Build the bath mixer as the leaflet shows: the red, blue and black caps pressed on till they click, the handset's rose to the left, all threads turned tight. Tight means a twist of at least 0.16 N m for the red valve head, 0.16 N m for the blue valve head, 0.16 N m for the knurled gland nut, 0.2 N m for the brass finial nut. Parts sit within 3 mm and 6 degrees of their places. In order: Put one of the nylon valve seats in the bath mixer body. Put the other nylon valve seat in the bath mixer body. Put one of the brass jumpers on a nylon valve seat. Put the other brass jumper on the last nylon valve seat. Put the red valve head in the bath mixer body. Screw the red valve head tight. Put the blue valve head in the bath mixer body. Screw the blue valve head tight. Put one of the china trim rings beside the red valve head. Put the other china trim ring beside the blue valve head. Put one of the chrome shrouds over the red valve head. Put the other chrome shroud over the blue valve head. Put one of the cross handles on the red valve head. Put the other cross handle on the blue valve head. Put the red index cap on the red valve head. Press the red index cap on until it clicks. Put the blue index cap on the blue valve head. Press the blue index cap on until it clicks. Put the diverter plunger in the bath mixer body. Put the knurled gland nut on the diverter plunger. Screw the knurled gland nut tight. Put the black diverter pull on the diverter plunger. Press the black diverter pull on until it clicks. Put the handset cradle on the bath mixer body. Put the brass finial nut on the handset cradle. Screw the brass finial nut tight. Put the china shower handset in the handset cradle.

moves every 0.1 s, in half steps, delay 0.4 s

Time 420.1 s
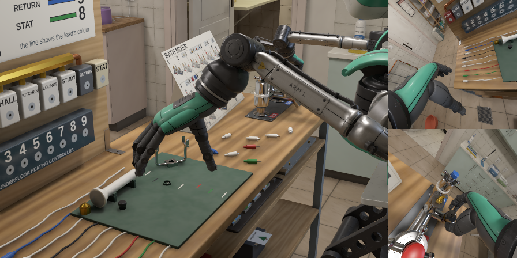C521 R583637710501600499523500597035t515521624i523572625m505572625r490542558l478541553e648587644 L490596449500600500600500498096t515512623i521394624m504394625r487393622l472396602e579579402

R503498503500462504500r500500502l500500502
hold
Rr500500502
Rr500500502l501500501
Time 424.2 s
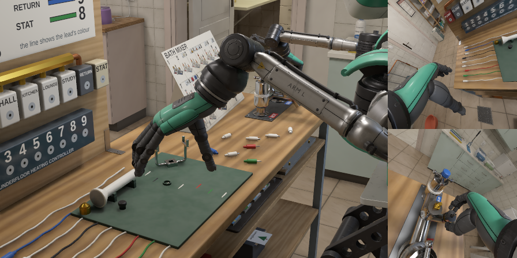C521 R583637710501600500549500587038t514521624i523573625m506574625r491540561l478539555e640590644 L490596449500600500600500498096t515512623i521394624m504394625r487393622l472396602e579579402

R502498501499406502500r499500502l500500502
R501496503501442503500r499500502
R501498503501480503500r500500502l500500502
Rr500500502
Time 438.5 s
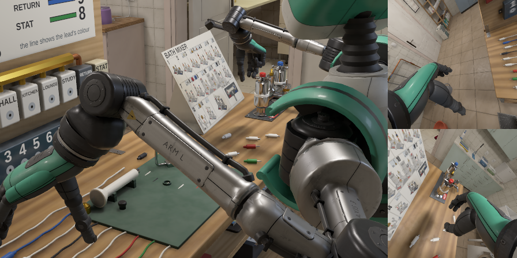C521 R541614657500600500560500580039t515520624i524574625m507574625r490540566l479539560e595584591 L449596396500600500600500498096t515512623i521394624m504394625r487393622l472396602e537579348

R461500441500494500500t500502500i500499500m500499500r500501500l500501500
R446500420500492500500t500499500i500499500
R438498408500490500500r500500501e483502500
R435498403500488500500e480482501
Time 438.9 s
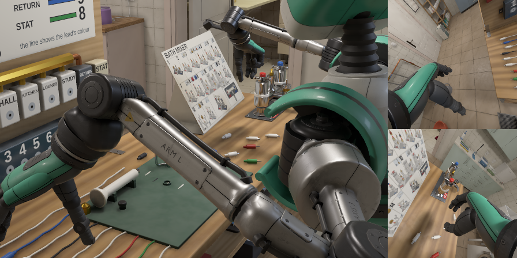C521 R538614653500600500559500581034t515523624i524572625m507572625r490540566l479539559e595584591 L448596395500600500600500498096t515512623i521394624m504394625r487393622l472396602e537579348

R437498404498488499500e476462501
R438498406497490501500e472454500
R438498406497490501500e460456497
R438498406498490499500e457462494
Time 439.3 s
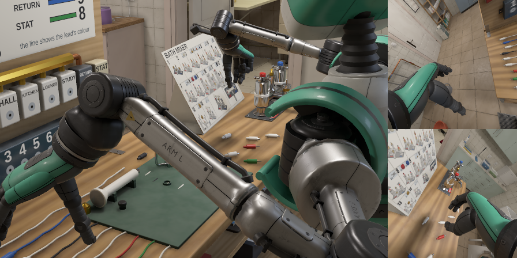C521 R526614634500600501553499585035t515522624i524571625m507572625r490540566l478539559e593584591 L448596395500600500600500498096t515512623i521394624m504394625r487393622l472396602e537579348

R437498404500490500500e448466490
R437498404500490500500e443466486
R438498406498488499500e438470482
R438498406498488499500e438472477
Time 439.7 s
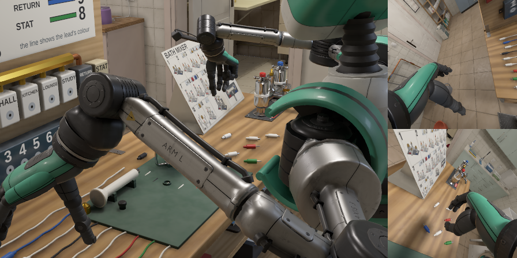C521 R513614614500600500546500589035t515522624i524571625m507572625r490540566l478539559e585575591 L449596396500600500600500498096t515512623i521394624m504394625r487393622l472396602e537579348

R438500406499490502500e436468472
R438500406499490502500e432460464
R438500406498490499500e430454455 Le500502500
R436496406498490499500e430448444
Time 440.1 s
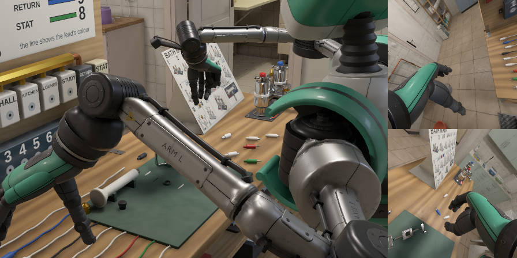C521 R499614593501600501539499592035t515522624i524571625m507572625r490540566l478539559e571569587 L448596396500600500600500498096t515512623i521394624m504394625r487393622l472396602e537579348

R438500406500490500500e435450437
R438498406499488502500e438448428
R438498406499488502500e438462424
R438498406500490500500e437490425
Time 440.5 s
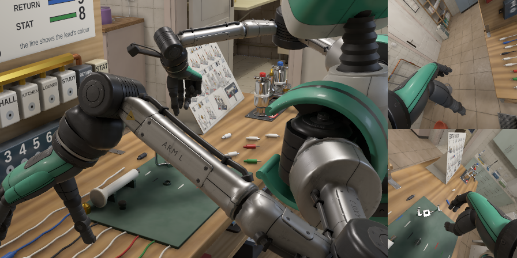C521 R485614573501600500532500595035t515522624i524571625m507572625r490540566l478539559e556559577 L449596395500600500600500498096t515512623i521394624m504394625r487393622l472396602e537579348

R440500407500490500500e440508429
R442508408499490502500e445516428
R444522413499490502500e447526427
R449538422499490502500e451550439
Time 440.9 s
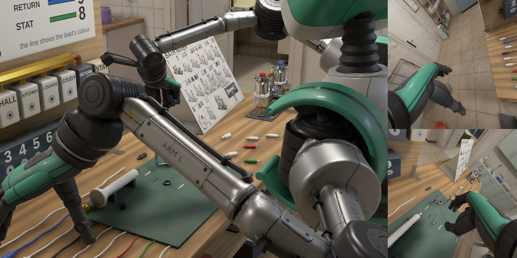C521 R470614550501600501524499597035t515522624i524571625m507572625r490540566l478539559e542552560 L449596395500600500600500498096t515512623i521394624m504394625r487393622l472396602e537579348

R460558439499492502500e462576461
R472574457499494502500e471586476
R486582477e480580486
R496582490e493574497
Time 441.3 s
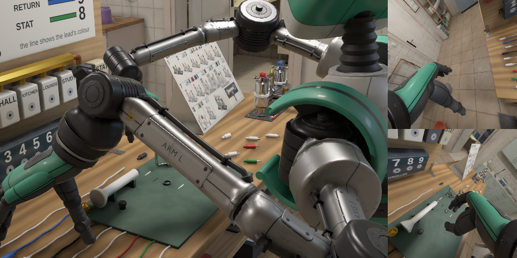C521 R458620532501600500517500599035t515522624i524571625m507572625r490540566l478539559e530558545 L449596395500600500600500498096t515512623i521394624m504394625r487393622l472396602e537579348

R499568497e497564501
R500550500e500546500
R500528500e500526500
hold
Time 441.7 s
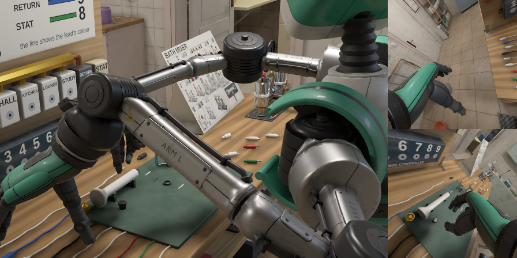C521 R455637527500600500515500599035t515522624i524571625m507572625r490540566l478539559e526576541 L448596395500600500600500498096t515512623i521394624m504394625r487393622l472396602e537579348

hold
hold
hold
R496516505
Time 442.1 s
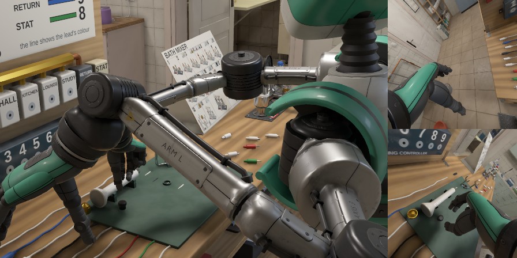C521 R455642527500600500515500599035t515522624i524571625m507572625r490540566l478539559e526582541 L448596395500600500600500498096t515512623i521394624m504394625r487393622l472396602e537579348

R493536506498500499500
R496550505e499540491
R499554504
R500546500
R500532500
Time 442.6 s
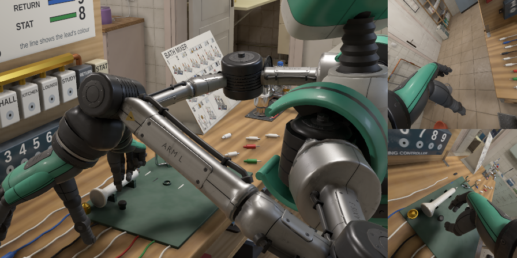C521 R455646528500600500515500599035t515522624i524571625m507572625r490540566l478539559e526584540 L449596395500600500600500498096t515512623i521394624m504394625r487393622l472396602e537579348

R500516500
hold
hold
hold
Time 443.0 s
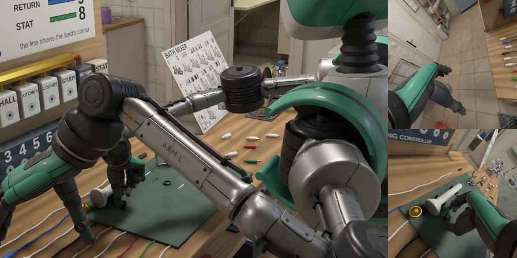C521 R454656528500600500515500599035t515522624i524571625m507572625r490540566l478539559e526591538 L448596395500600500600500498096t515512623i521394624m504394625r487393622l472396602e537579348

hold
hold
R500498500
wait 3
Rt500505500i500495500m500494500
Rt500511500i500489500m500489500
Rt500503500i500499500m500498500r500500499
Rt500508498i499497499m499497498r500500497l501500498
Rt500502500i500496500m500496500r501500500l501500500
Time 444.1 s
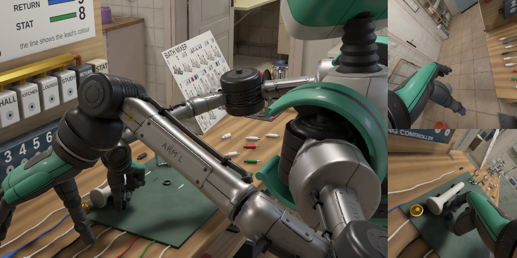C521 R454656528500600500515500599029t515525624i524568625m507568625r490540566l478539559e526591538 L448596395500600500600500498096t515512623i521394624m504394625r487393622l472396602e537579348

Ri500496500m500496500r500500501
Rt500501501i500497500m500497501
Rt500501500i500500499m500500499
Rt500505498i500498499m500498499r500500498l500500499
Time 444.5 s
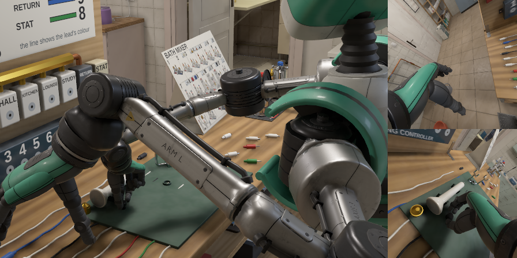C521 R454656528500600500515500599016t515531624i523562625m506562625r491540565l479539559e526591538 L448596395500600500600500498096t515512623i521394624m504394625r487393622l472396602e537579348

Rt501506498r500500497l500500497
R500492500i500497500m500497499r500500497
R500480500t500505499m500496499r500500497l500500497
R500462500r500500497
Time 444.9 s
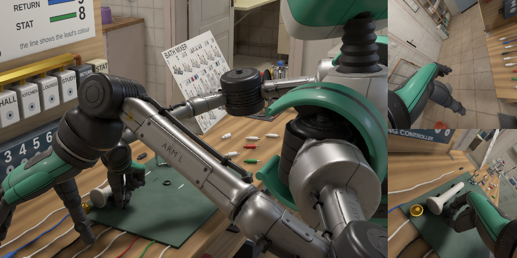C521 R454656528500600500515500599015t515532624i524561625m506562625r490540566l479539559e526591538 L448596395500600500600500498096t515512623i521394624m504394625r487393622l472396602e537579348

R500442500i499497499r500500497l500501498
R500424500t500506499i499497499r500500497l501501498
R500414500l500501498
R499412502e497452503
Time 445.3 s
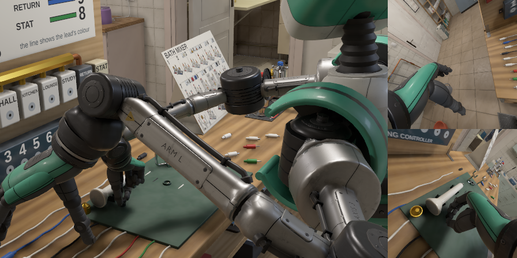C521 R454652528500600500515500599013t515533624i524561625m507561625r490540561l479540555e526589539 L448596395500600500600500498096t515512623i521394624m504394625r487393622l472396602e537579348

R499410502t501507498i500496499m500496499r500501498l500501498
R502412501
R503416499
R500426500r499502499e499450491
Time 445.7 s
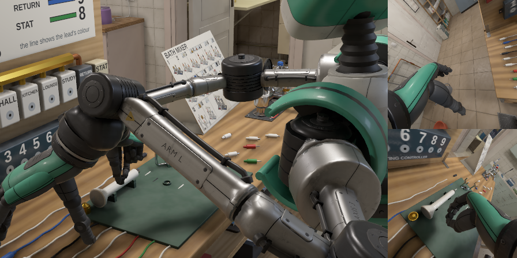C521 R454634528500600500515500599013t515533624i523560625m507561625r490540559l479541553e526581541 L448596395500600500600500498096t515512623i521394624m504394625r487393622l472396602e537579348

R499444502e501454492
R500466500e500472494
hold
hold
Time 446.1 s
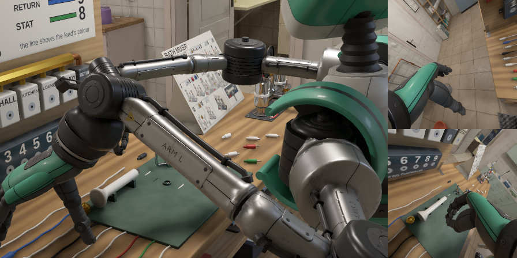C521 R454615528500600500515500599013t515533624i524560625m507561625r490542557l479542552e526571541 L448596395500600500600500498096t515512623i521394624m504394625r487393622l472396602e537579348

hold
hold
hold
B499495500
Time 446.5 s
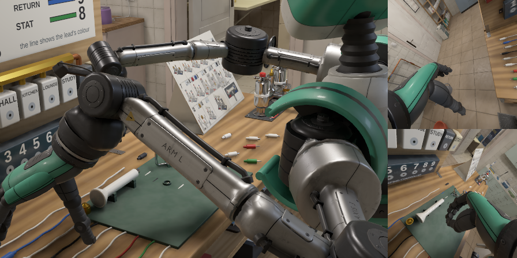C521 R454612528500600500515500599013t515533624i524560625m507561625r490543557l478542551e526567540 L448596395500600500600500498096t515512623i521394624m504394625r487393622l472396602e537579348

B498486500
B496475500
B495466500
B494458500
R504498506 B493451500
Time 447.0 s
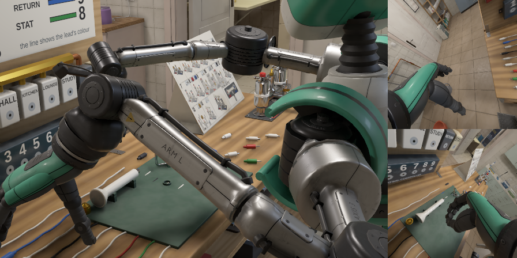C521 R455612529500600500515500599013t515533624i524560625m507561625r490543557l478542551e528568542 L449597396500600500600500498096t515512623i521394624m504394625r487393622l472396602e539579350

B492446501
B491443501
B491442500
B491443500
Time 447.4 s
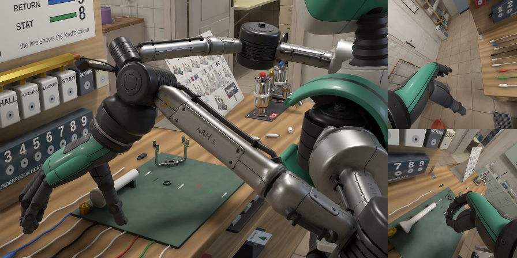C521 R468612547500600500515500599013t515533624i524560625m507561625r490543557l478542551e539568556 L463596414500600500600500498096t515512623i521394624m504394625r487393622l472396602e550579364

B492446500
B492450500
B493456500
B495464500
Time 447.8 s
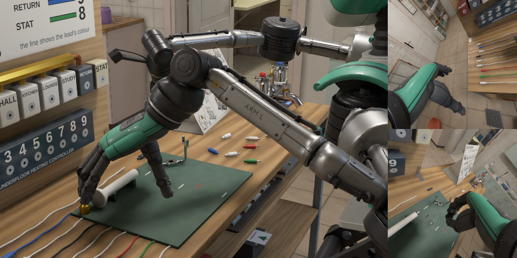C521 R484612567500600499515501599013t515533624i524560625m507561625r490543557l478542551e554567576 L479596434500600500600500498096t515512623i521394624m504394625r487393622l472396602e565579384

B496474500
B497484500
hold
hold
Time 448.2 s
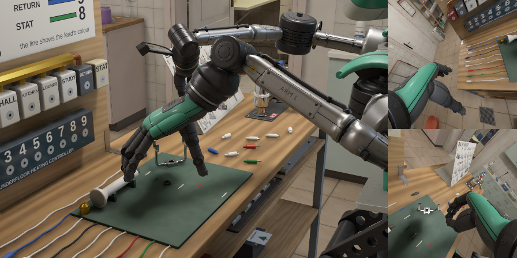C521 R494612580500600499515501599013t515533624i524560625m507561625r490543557l478542551e566567591 L489595447499600500600501498096t515512623i521394624m504394625r487393622l472396602e577579399

hold
hold
hold
hold
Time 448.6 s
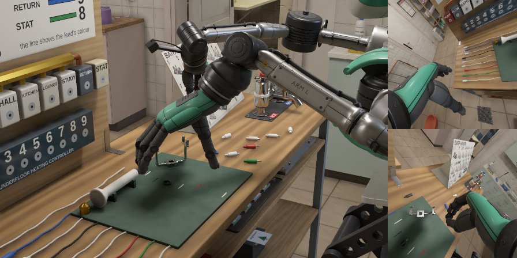C521 R496612582500600500515500599013t515533624i524560625m507561625r490543557l478542551e569567595 L491596449500600500600500498096t515512623i521394624m504394625r487393622l472396602e580579403

hold
hold
R511500515
R525500536500498500500e520484547
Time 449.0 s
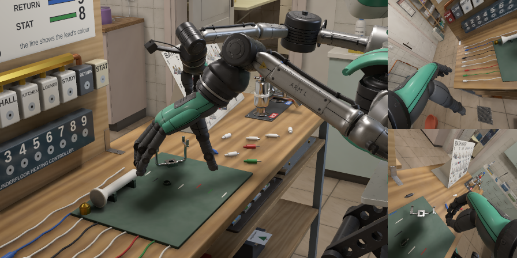C521 R496612583500600499515501599013t515533624i524560625m507561625r490543557l478542551e569567594 L491596450500600500600500498096t515512623i521394624m504394625r487393622l472396602e580579403

R540498561e535468568
R552496579500498500500e549450578
R558498588500496500500e563448579
R561500591e567462576
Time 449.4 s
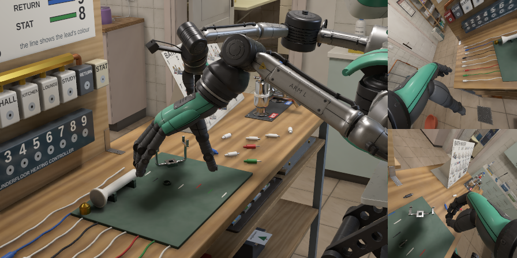C521 R499612587500600500514500599013t515533624i524560625m507561625r490543557l478542551e571566599 L491596449500600500600500498096t515512623i521394624m504394625r487393622l472396602e580579402

R561498591499498497500e568480572
R561498591499496497500e569492569
R561500591e574498564
R561496591501498498500e577498556
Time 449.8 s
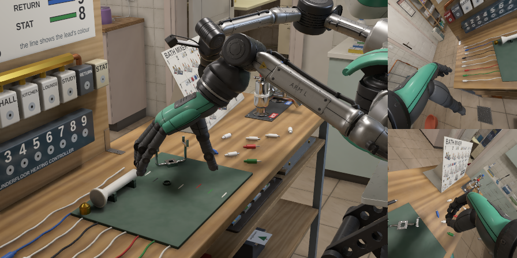C521 R512612606499600500512500599013t515533624i524560625m507561625r490543557l478542551e583557616 L491596450500600500600500498096t515512623i521394624m504394625r487393622l472396602e580579403

R561500589501496498500e579502551
R561498591e581504545
R561498589500498500500e581506539
R561500589500498500500
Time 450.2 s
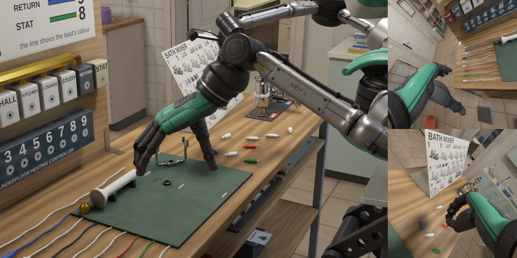C521 R524612623500600499510501600013t515533624i524560625m507561625r490543557l478542551e599556631 L491596450500600500600500498096t515512623i521394624m504394625r487393622l472396602e580579402

R559500590500496500500
R561500591501496498500
R561498591
R561498589503498499500e573518512
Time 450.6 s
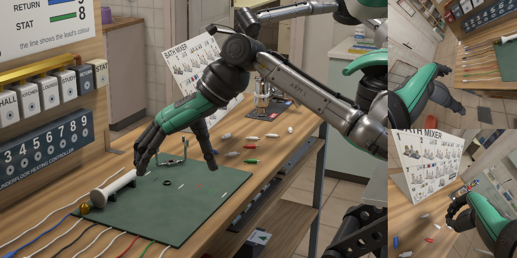C521 R537612643500600499507501600013t515533624i524560625m507561625r490543557l478542551e617557639 L491596450500600500600500498096t515512623i521394624m504394625r487393622l472396602e580579402

R561498589502496501500e571516507
R561498589
R561500589500498500500
R561500591501496498500
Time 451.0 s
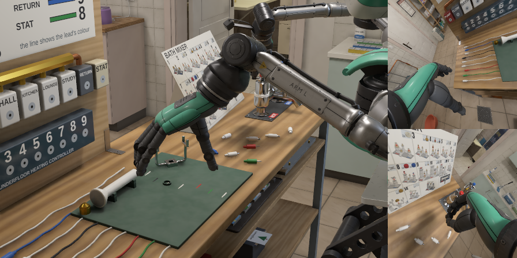C521 R550612663500600500505500600013t515533624i524560625m507561625r490543557l478542551e634562644 L491596450500600500600500498096t515512623i521394624m504394625r487393622l472396602e580579402

R561500591
R561500589502498501500
R561498589502496501500
R559502588
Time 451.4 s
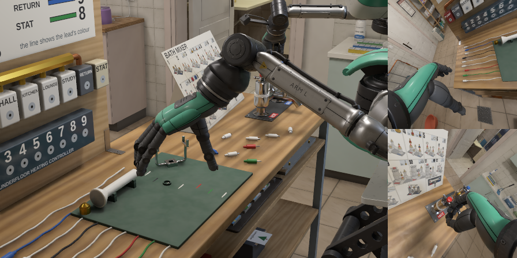C521 R565612685501600499501501600013t515533624i524560625m507561625r490543557l478542551e647567644 L491596450500600500600500498096t515512623i521394624m504394625r487393622l472396602e580579402

R551518576500498500500
R541536559500498500500
R525544536
R510542513e505504498
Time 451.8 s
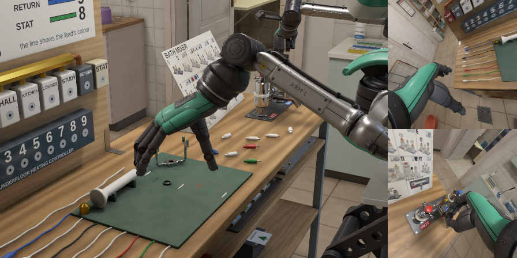C521 R576612701500600500499500600013t515533624i524560625m507561625r490543557l478542551e655572643 L491596450500600500600500498096t515512623i521394624m504394625r487393622l472396602e580579402

R500524500e503500499
R499508497502500501500e500498500
hold
hold
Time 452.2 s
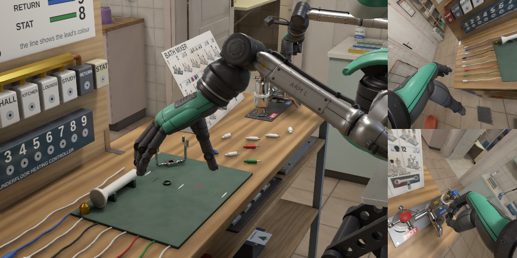C521 R582621710500600500498500600013t515533624i524560625m507561625r490543557l478542551e657574643 L491596450500600500600500498096t515512623i521394624m504394625r487393622l472396602e580579402

hold
R500508500
R503518499t502507498i499496499
R504520500
R503518499
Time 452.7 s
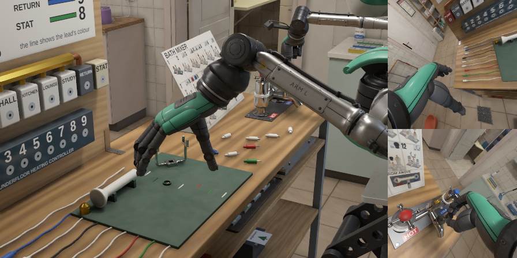C521 R582622710500600500498500600013t515533624i524560625m507561625r490543557l478542551e657574643 L491596450500600500600500498096t515512623i521394624m504394625r487393622l472396602e580578402

R500516500t501506499
R500514500t500504499i499497499m499498499r500500501l500499501
R500512500
R500512500r500499502l500499502
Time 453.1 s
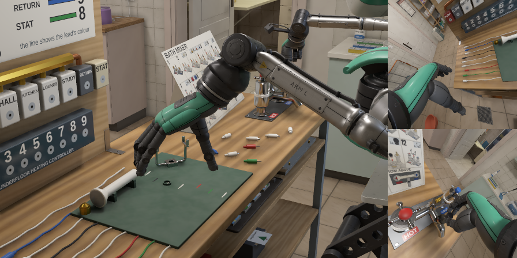C521 R583625710500600500498500600012t516533624i524560625m507560625r490543557l478542551e658574643 L491596450500600500600500498096t515512623i521394624m504394625r487393622l472396602e580578402

hold
hold
hold
Rt500503500i500499500m500499500
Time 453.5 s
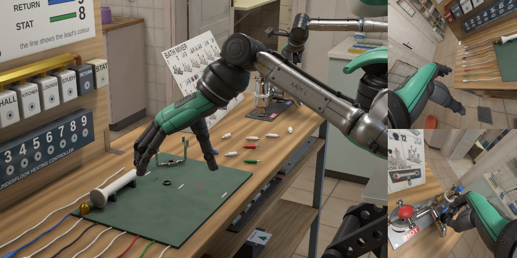C521 R583628710500600500498500600013t516532624i524560625m506560625r490542558l478541552e658575643 L491596450500600500600500498096t515512623i521394624m504394625r487393622l472396602e580578402

Rt500501500i500499500m500499500
Rt500499500i500501500m500501500
Rt500498500i500502500m500502500
Rt500498500i500503500m500503500
Rt500497500i500503500m500503500
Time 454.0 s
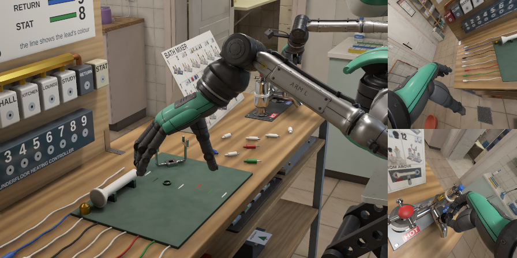C521 R583629710500600500498500600014t516531625i524560625m506560625r490541559l478540554e658575643 L491596450500600500600500498096t515512623i521394624m504394625r487393622l472396602e580578402

Rt500496500i500505500m500505500r500500502l500500502
Rr500500503l501499504
Rt499498500i500503500m500503500r500500504
Rl501499503
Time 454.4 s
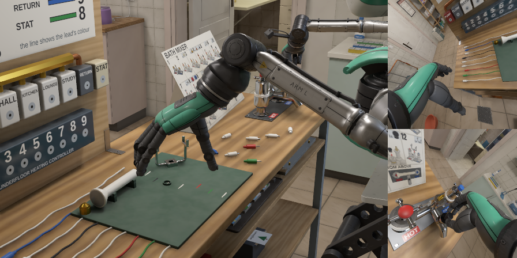C521 R583629710500600500498500600019t516529625i524563625m506563625r490541559l478540554e658575643 L491596450500600500600500498096t515512623i521394624m504394625r487393622l472396602e580578402

R503494499i500501500r500500502
R503486499r500500502l500500502
R504482500
R505482498r500499501
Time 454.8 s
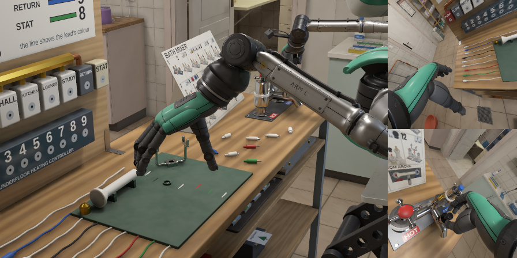C521 R583629710500600500498500600026t515526625i524567625m506568625r490541563l479539558e658575643 L491596450500600500600500498096t515512623i521394624m504394625r487393622l472396602e580578402

R505486498r500499501
R503492499
hold
hold
